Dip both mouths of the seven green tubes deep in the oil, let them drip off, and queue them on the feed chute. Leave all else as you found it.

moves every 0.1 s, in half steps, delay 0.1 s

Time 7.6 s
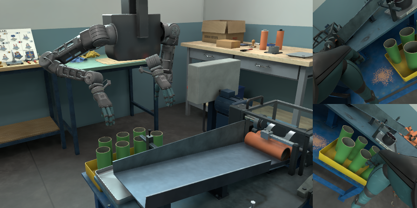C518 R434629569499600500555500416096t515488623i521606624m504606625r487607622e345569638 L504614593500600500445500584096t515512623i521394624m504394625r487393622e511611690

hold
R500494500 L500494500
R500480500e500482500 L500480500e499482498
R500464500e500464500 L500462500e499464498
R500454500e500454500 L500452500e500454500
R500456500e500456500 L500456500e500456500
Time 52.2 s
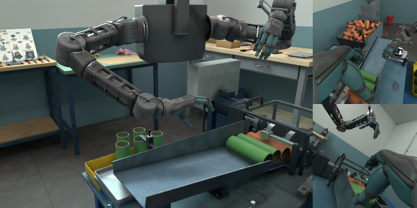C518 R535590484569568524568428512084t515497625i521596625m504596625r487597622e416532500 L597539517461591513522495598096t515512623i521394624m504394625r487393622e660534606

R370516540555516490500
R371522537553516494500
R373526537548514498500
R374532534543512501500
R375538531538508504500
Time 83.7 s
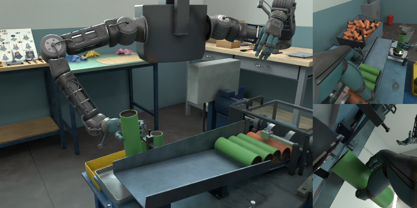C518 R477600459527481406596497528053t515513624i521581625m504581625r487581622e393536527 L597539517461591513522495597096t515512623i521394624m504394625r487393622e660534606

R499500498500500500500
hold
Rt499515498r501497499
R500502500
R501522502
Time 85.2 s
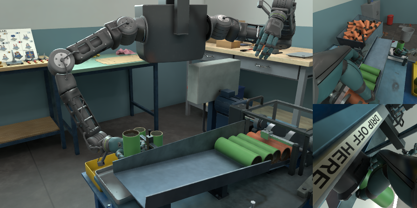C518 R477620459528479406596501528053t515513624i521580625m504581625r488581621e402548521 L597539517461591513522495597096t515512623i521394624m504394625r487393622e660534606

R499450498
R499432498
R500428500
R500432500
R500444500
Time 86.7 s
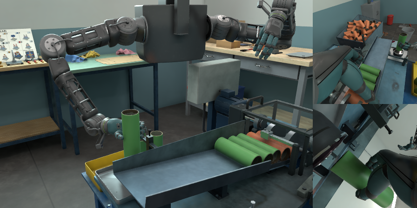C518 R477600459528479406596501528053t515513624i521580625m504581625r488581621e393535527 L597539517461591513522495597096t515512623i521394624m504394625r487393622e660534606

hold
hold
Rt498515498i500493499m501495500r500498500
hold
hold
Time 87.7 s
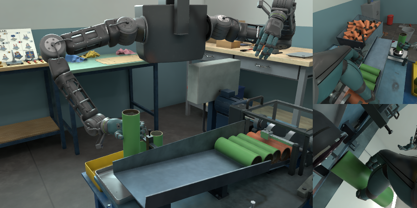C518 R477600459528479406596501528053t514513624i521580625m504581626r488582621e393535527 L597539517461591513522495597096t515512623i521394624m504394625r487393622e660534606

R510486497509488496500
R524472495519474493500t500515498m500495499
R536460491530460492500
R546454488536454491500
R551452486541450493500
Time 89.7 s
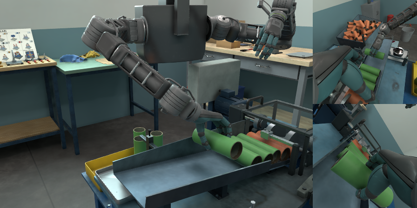C518 R549604452531594488581481556053t515513624i521580625m504581625r488582621e453517485 L597539517461591513522495597096t515512623i521394624m504394625r487393622e660535605

R505554506
R503540505501500502500
R501532502501500502500
R501526502
R501518502
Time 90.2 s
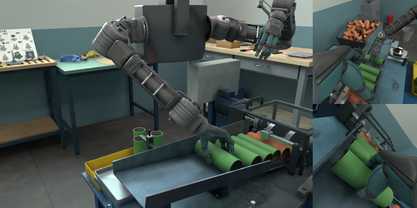C518 R551617455522597489584486552053t515513624i521580625m504581625r488582621e460523485 L597539517461591513522495597096t515512623i521394624m504394625r487393622e660535606

hold
R498506501
hold
Rt501511499i500495500m500496499r500498500
Rt500504500i500498500m500499500r500499500
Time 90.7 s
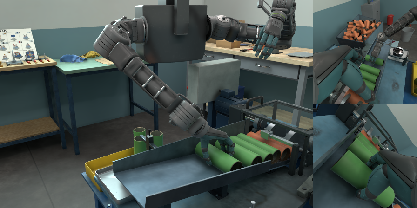C518 R551619455522597489584486552053t515513624i521581625m504581625r488582621e460525485 L597539517461591513522495597096t515512623i521394624m504394625r487393622e660535606

R498504501t500499500i500501500m500501500r500501500
R498500501t500497500i500503500m500503500r500503500
R498492501t500495500i500505500m500505500r500505500
R497466504503500496500t500484500i500515500m500515500r500515500
R493440508505502493500t500486500i500513500m500512500r500512500
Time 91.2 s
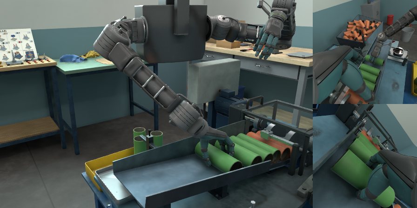C518 R551618455522597489584486552062t515509624i521585625m504586625r488586621e459523485 L597539517461591513522495598096t515512623i521394624m504394625r487393622e660535606

R477416521513506480500t500491500
R460406540523508466500i500502500
R439416562537512453500
R424432576548516445500
R410454585556520445500
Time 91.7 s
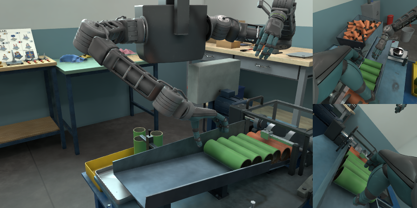C518 R542596465547588505579455541084t515497624i521597625m504596625r488597621e430525492 L597539517461591513522495598096t515512623i521394624m504394625r487393622e660535606

R404470586560522450500e376554579
R401486588563524460500e397538580
R400498586563522469500
R396510583561520479500
R393518582558516487500
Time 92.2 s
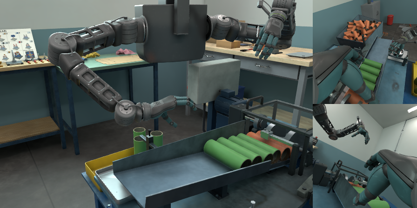C518 R518590487578555531560420492084t515497624i521596625m504596625r488597621e403533512 L597539517461591513522495598096t515512623i521394624m504394625r487393622e660534606

R393526578553514494500
R394530575547512496500
R395534572545510500500
R394540571542508504500
R399550566539506507500
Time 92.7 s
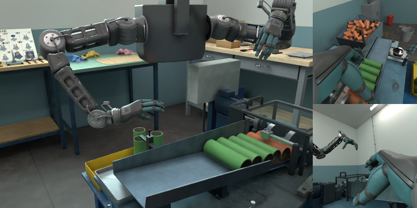C518 R491597507584536541553431451084t515497624i521596625m504596625r488597621e391530530 L597539517461591513522495598096t515512623i521394624m504394625r487393622e660534606

R403562562538506510500
R413578554541506511500
R425594546543504514500
R446610536544504516500
R463620525542502517500
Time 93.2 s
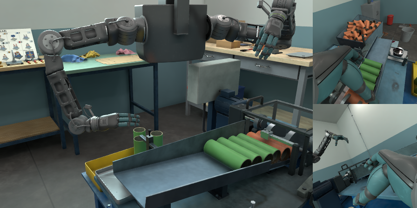C518 R469614521584528547555455429084t515497624i521596625m504596625r488597621e390531532 L597539517461591513522495598096t515512623i521394624m504394625r487393622e660534606

R482624513540502518500e538582470
R496620504536500518500e541584479
R504600500530500514500
R509576496521500512500
R510558493515502508500
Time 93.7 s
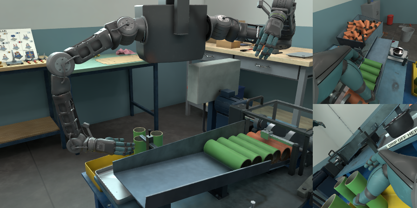C518 R464644524581522554557490419084t515497624i521596625m504596625r488597621e400551524 L597539517461591513522495597096t515512623i521394624m504394625r487393622e660534606

R508546494513502507500
R505526497
hold
hold
hold
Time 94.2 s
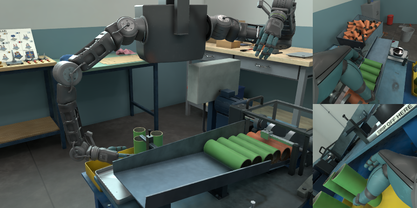C518 R466653523581520555556500417084t515497624i521596625m504596625r488597621e406559523 L597539517461591513522495597096t515512623i521394624m504394625r487393622e660534606

R500500500
R503502501t500505500i500495500m500495500r500494500
R521512507500498500500
R540524513t500505500m500495500r500494500
R553526521t500501500i500499500m500499500
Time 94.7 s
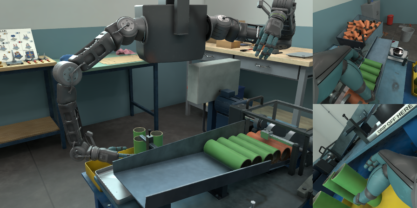C518 R469655524580520556557500418076t515501624i521592625m504592625r488591621e408561523 L597539517461591513522495598096t515512623i521394624m504394625r487393622e660534606

R551522526t500506500i500497500m500498500
R540514522498500501500t500502500
R529510517t500505500m500498500
R515504508t500499500
R506502504
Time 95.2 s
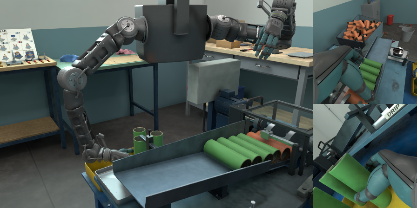C518 R479659529580521556557500418068t515506624i521589625m504590625r488590621e410565523 L597539517461591513522495597096t515512623i521394624m504394625r487393622e660534606

hold
hold
Rt500505500i500494500m500494500r499494500
Rt500511500i500488500m500488500r499487500
Rt500511500i500488500m500488500
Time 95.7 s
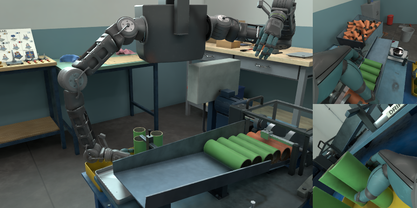C518 R480659529580521556557500418064t515507625i521586625m504586625r488587621e410565523 L597539517461591513522495597096t515512623i521394624m504394625r487393622e660534606

Rt500502500i500499500m500499500r500495500
Rt500507500i500499500m500501500r500499500
Rt501514499i500497500m500500499
R500496500t501515498i500494499m500497499
R500470500t500515498i500491499m500495499
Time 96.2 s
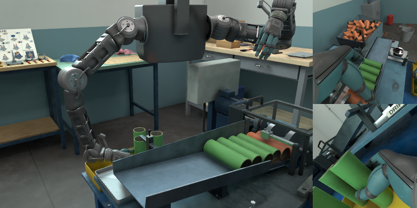C518 R480659530580521556557500418055t516512625i521581626m504582625r488581621e410565523 L597539517461591513522495597096t515512623i521394624m504394625r487393622e660534606

R498440501t500514498i500490499m500493499
R491408496497504499500e446418500
R483386488493510499500m500494499e436400514
R465384475483524497500r500498500
R445394462473538496500
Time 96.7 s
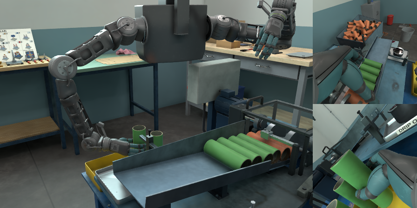C518 R478642528582523553555498416053t515512624i521580625m504581625r487581622e400550524 L597539517461591513522495598096t515512623i521394624m504394625r487393622e660534606

R431412447466550495500
R430424432464556495500
R443428417475554499500
R462426410489550501500
R488422403507540501500
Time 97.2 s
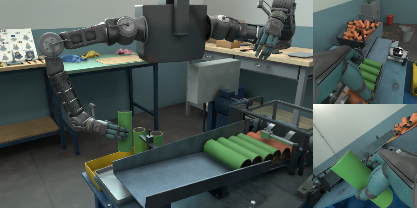C518 R463619512595529509517474405053t515512624i521580625m504581625r487581622e388530536 L597539517461591513522495598096t515512623i521394624m504394625r487393622e660534606

R509422402520530499500
R528430394525522496500
R539442391526518494500
R547458387525516492500
R547474387520514490500
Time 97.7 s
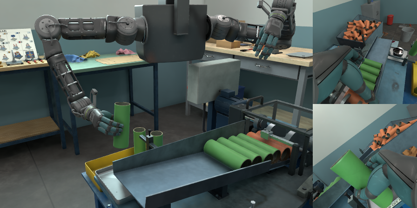C518 R466600485595529488491489401053t515512624i521580625m504581625r487581622e385516543 L597539517461591513522495598096t515512623i521394624m504394625r487393622e660534606

R541490403513512489500
R532502421504510491500t499515498i499492499m500496499r501498500
R524508441501508493500
R519510453499506494500
R511506472
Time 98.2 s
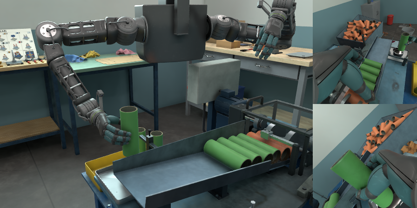C518 R476597462596522482482500402053t515512624i521580625m504581625r488581622e388524535 L597539517461591513522495597096t515512623i521394624m504394625r487393622e660534606

hold
hold
hold
hold
R499522503499502503500
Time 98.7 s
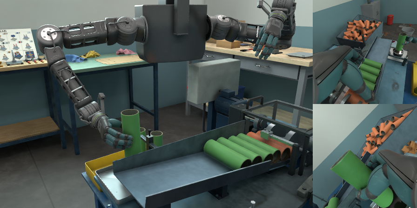C518 R477598458596521481480500402053t514512624i521580625m504581625r488581622e389527533 L597539517461591513522495597096t515512623i521394624m504394625r487393622e660534606

R497546504
R499562503
R501562502
R501554502
R500544500t501515499m500495500r500498499e516524479
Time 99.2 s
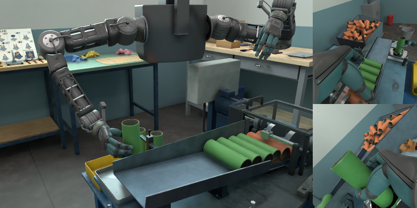C518 R477609459596521480479500402053t514512624i521580625m504581625r488581622e392533529 L597539517461591513522495598096t515512623i521394624m504394625r487393622e660534606

R500536500e515520481
R499530498e513516485
R498520501501500502500
R500502500
R500476500
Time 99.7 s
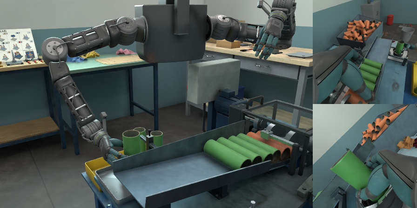C518 R477618459595522480479500402053t515512624i520580625m504581625r488581621e395538525 L597539517461591513522495597096t515512623i521394624m504394625r487393622e660534606

R500452500
R499434498
R499428498
R500432500
R500444500
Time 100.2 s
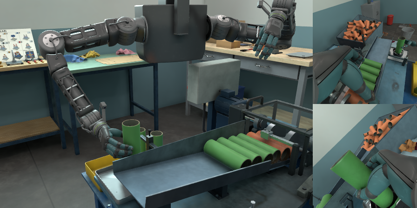C518 R477606459595522480479500402053t515512624i520580625m504581625r488581621e391531530 L597539517461591513522495597096t515512623i521394624m504394625r487393622e660534606

R500468500
R500488500
hold
R500500500499500498500
hold
